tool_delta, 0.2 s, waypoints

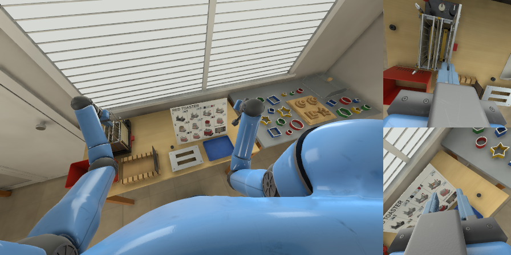R 274 544 506, 11 73 68, 92 19 -35, 40. L -504 635 456, -5 98 20, 96 0 27, 3. Base. Camera 914, 0 83 56, 100 0 0

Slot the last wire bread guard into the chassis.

R500500500 L503500508500497500497 B500500500
